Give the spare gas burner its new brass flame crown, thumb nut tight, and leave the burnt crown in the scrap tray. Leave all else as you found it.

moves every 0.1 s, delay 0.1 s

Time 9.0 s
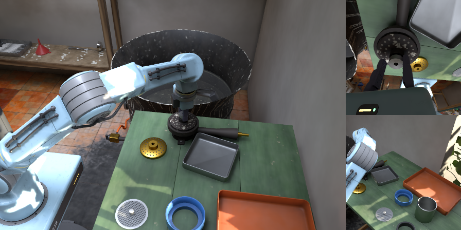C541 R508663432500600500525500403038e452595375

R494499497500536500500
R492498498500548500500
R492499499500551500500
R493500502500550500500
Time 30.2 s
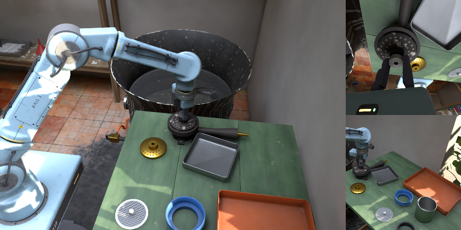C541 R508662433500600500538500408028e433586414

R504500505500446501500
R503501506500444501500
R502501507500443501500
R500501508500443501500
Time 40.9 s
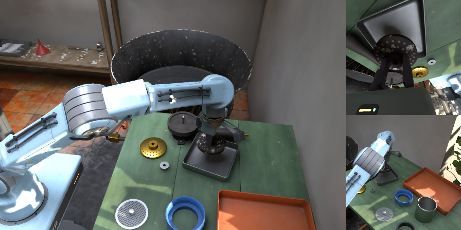C541 R527664403500600500452500412031e455599368

R500509500
R499503500
hold
R500499500
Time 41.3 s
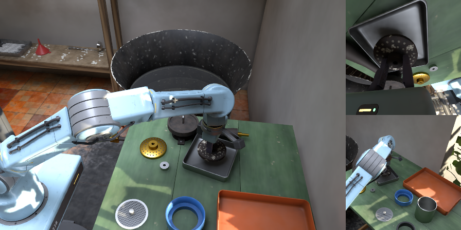C541 R527669403500600500452500412031e456601367

hold
R500501500
R500509500
R500517500
R500519500
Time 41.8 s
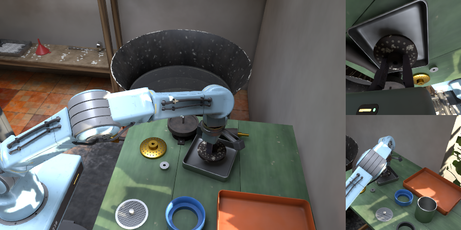C541 R527671403500600500452500412031e456602367

R500516500
R500511500e504506495
R499506500
R500502500
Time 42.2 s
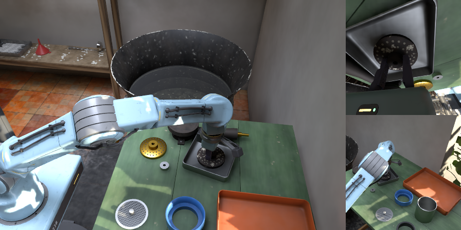C541 R527678403500600500452500412031e458605365

hold
hold
hold
R500501500500500500513
hold
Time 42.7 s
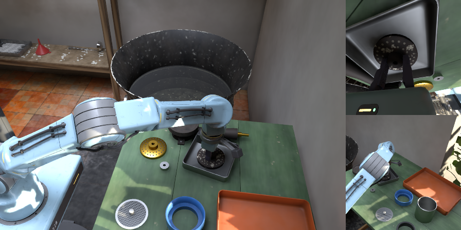C541 R527679403500600500452500412031e459605365

hold
hold
R499495499
R498485497
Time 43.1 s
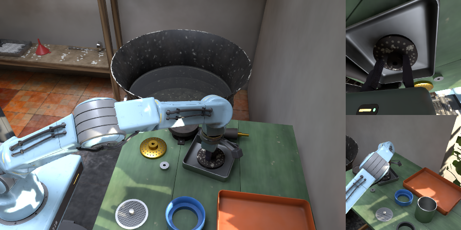C541 R527679403500600500452500412044e459605365

R498472497
R498461499
R491460502
R480467505
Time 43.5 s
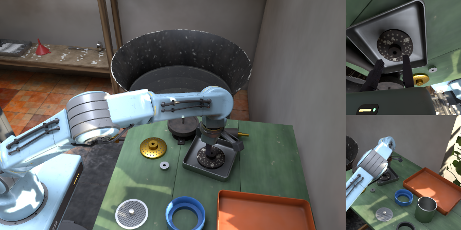C541 R526668402500600500452500412044e455600366

R467479507
R455491510
R447498512
R445500513
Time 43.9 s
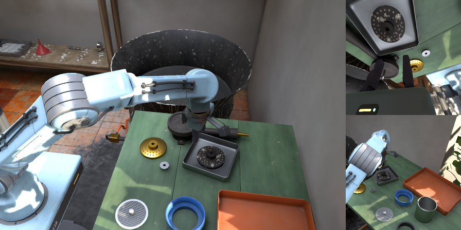C541 R513658405500600500452500412044e444588365

R446503513e467476497
R447505512
R455513510
R467522508
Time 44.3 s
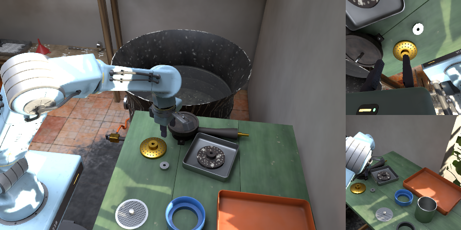C541 R489660410500600500452500412044e430577364

R481526505
R491521502
R497514501
R499508500
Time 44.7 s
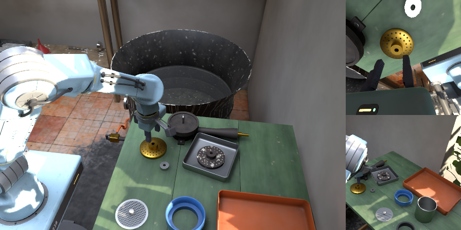C541 R479669413500600499452499412044e428576365

hold
R500501500
hold
hold
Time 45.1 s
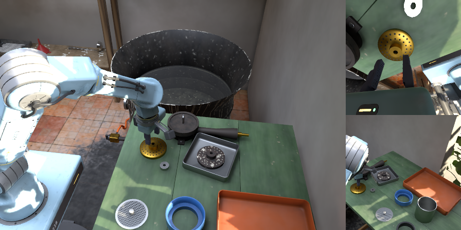C541 R479671413500600500452500412044e429577365

hold
R501508499
R501515499
R501518500
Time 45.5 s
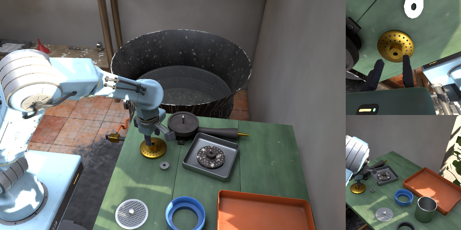C541 R479674413500600500452500412044e430577365

R501516501
R501512502
R501507502
hold
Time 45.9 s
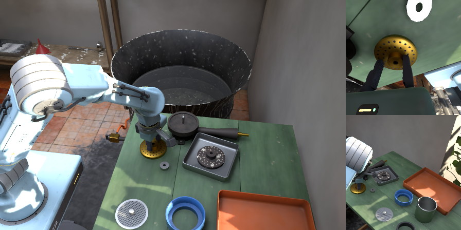C541 R480680413500600499452500412044e434580366

hold
R500500500501500500460
R500500501501500500460
R500500500500500500460
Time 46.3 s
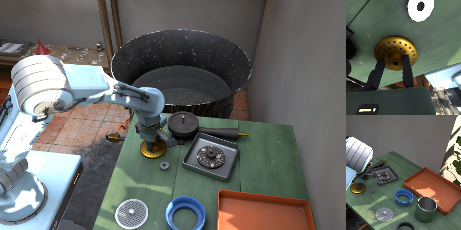C541 R480680413500600500452500412036e435581366

hold
hold
hold
hold
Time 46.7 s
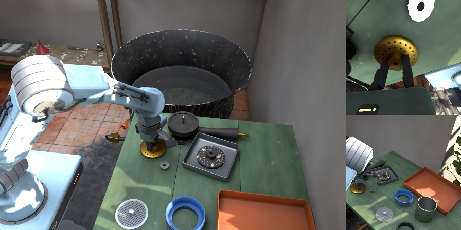C541 R480680413500600500452500412030e435581366

hold
R500491500
R500481500
R501468500
R502458501
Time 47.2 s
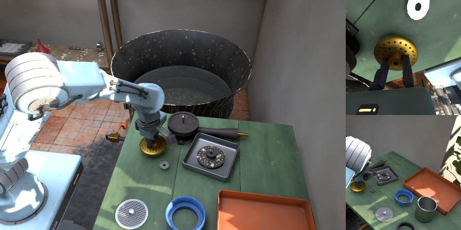C541 R480673413500600500452500412030e431578365

R507453505
R513455510
R523464517
R531475523
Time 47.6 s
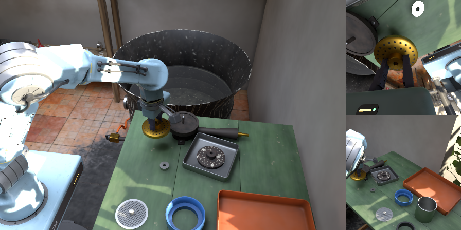C541 R484655416500600500452500412030e426574367

R538487528
R539495529
R533503525
R524509519
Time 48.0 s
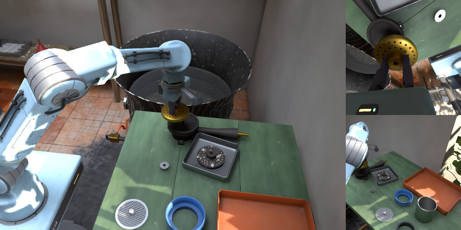C541 R500651428499600500452500412030e438582374

R514510511
R506509505
R502506501
R501504500
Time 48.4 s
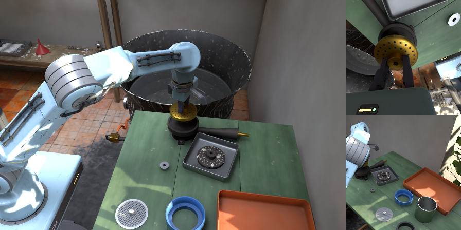C541 R505655432500600500452500412030e445588379

hold
hold
hold
R499502500
R499506501
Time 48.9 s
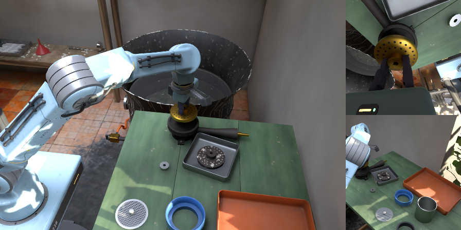C541 R505656432500600500452500412030e446588379

R500508501
R500510500
R499514500
R500518500e507507497
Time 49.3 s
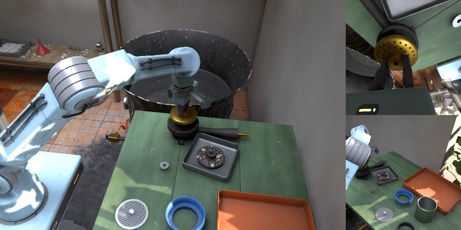C541 R505659432500600500452500412030e447589379

R500516500e507507497
R500511500
R499507500
R500504500
